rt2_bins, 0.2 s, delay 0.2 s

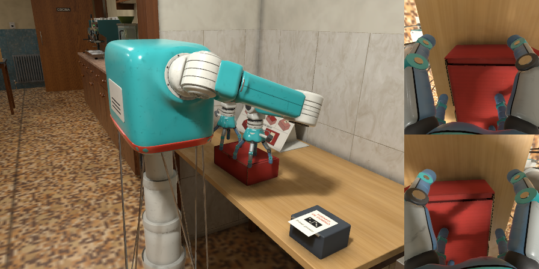R 358 -58 101, -6 -5 -100, -73 68 1, 123, tips 0 -68 124, 68 0 123, 0 68 123, -67 0 123. L 350 144 101, -7 4 -100, 67 74 -2, 123, tips 0 68 123, 69 0 123, 0 -68 123, -67 0 123. Base. Camera -308 -997 607, 41 85 -34, 90 -43 -1

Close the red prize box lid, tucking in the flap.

0 129 128 128 128 128 128 6 128 128 128 128 128 128 128 128 128 127 128 128 129 129 127 128 128 128 5 128 128 128 128 128 128 128 128 128 127 128 128 128 128 128
